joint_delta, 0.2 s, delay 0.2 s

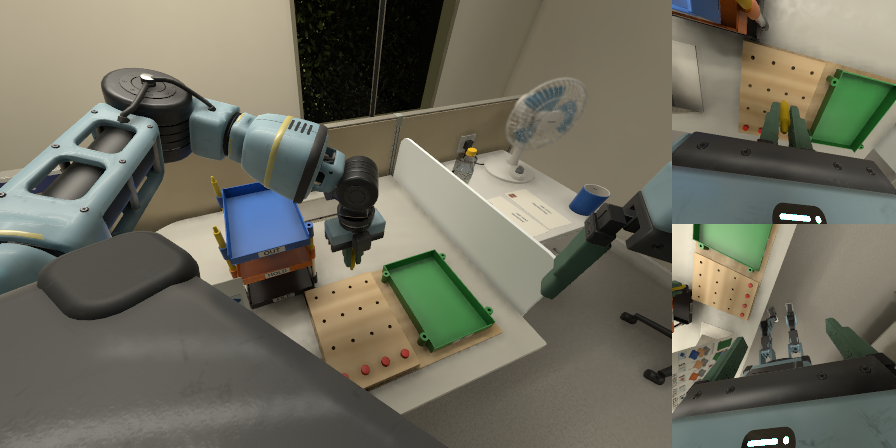R joints 113 29 -62 116 -69 115 -87, 347 -116 455, 0 0 -100, 0 -100 0, 110. L joints 117 41 -117 107 92 -69 -63, 454 205 199, 1 1 -100, 79 -61 1, 13. Torso joints 483. Base. Head 32 44. Camera 127 44 659, 61 38 -69, 53 -85 0

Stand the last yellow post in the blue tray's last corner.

R499500500500500500500500 L564611525499549418381487 B500500500
